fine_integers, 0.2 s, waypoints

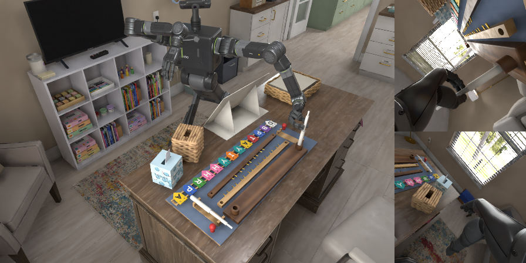R 430 76 1148, 0 0 -100, 100 0 0, 96, tips 15 -12 123, 21 106 124, 4 106 125, -13 107 122, -28 104 102. L 350 766 957, 69 72 -5, -72 69 2, 9, tips 16 -36 124, 23 -61 125, 7 -60 125, -10 -43 56, -21 -40 52. Base. Camera 1621 761 1838, -71 -33 -62, -42 91 -1
42950,7643,114833,22199,22223,-96,9600,1493,-1202,12307,2112,10564,12424,394,10632,12533,-1255,10667,12163,-2816,10435,10223,34989,76626,95650,-6351,15281,6296,935,1571,-3589,12449,2344,-6065,12519,668,-5984,12492,-1025,-4295,5620,-2100,-3982,5200,0,0,0

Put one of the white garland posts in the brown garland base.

42934,7611,114840,22210,22226,-26,9600,1492,-1200,12307,2112,10562,12425,393,10631,12533,-1256,10666,12164,-2816,10434,10224,34950,76538,95108,-6401,15310,6302,0,1613,-4648,12153,2272,-5583,12377,592,-5454,12342,-1042,-4320,5554,-2033,-3974,5247,-43,64,-9
